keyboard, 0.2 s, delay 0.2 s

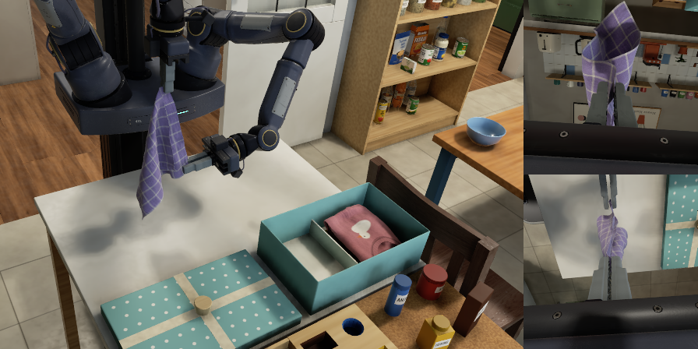R -150 546 1056, -1 100 0, 54 1 -84, 2. L -108 774 1081, -84 12 -53, 54 0 -84, 7. Base. Camera 945, 6 58 81, 99 -10 0

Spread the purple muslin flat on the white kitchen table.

L> x5
